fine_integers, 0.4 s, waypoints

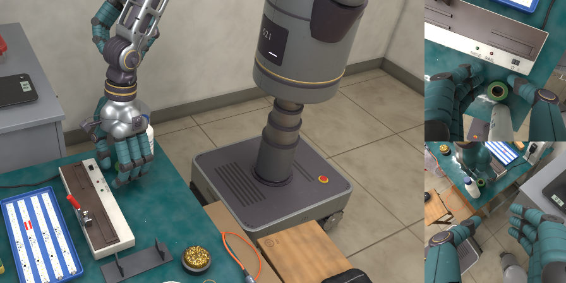R 687 -98 247, 36 44 -82, 77 -64 -1, 76, tips 0 -54 232, 37 51 234, 0 51 234, -37 51 234. L 827 198 35, 14 12 -98, 33 -94 -7, 64, tips 0 48 232, 37 -44 235, 0 -45 234, -37 -45 234. Camera 1103 1085 907, -43 -64 -63, -87 49 9
68729,-9773,24729,-25099,-11707,-7893,7645,0,-5356,23158,3685,5058,23425,0,5119,23410,-3685,5059,23432,82662,19755,3505,-29907,-4983,-2449,6447,0,4823,23212,3685,-4445,23475,0,-4454,23436,-3685,-4493,23434

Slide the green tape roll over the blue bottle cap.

68674,-9743,24728,-25095,-11711,-7901,7722,0,-5422,23122,3685,5007,23417,0,5100,23410,-3685,5098,23424,81273,18605,3025,-30367,-5259,-1523,6380,0,4724,23211,3685,-4431,23449,0,-4465,23431,-3685,-4407,23448
